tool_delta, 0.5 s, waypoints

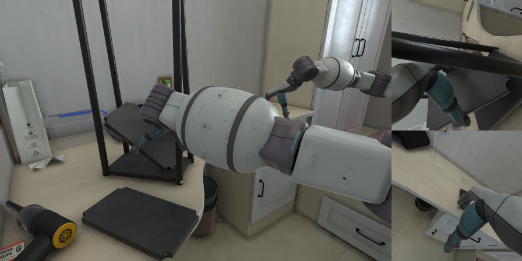R 382 314 1080, 0 100 0, -56 0 83, 119, tips 21 -14 152, 30 130 154, 6 130 155. L -155 265 691, -62 67 42, -37 22 -90, 119, tips 22 22 147, 30 -139 148, 6 -138 150. Camera 1168, 0 34 94, 100 1 0

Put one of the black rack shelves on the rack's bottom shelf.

R500500500 L519508514488521497500t498491502i499512504m500507501
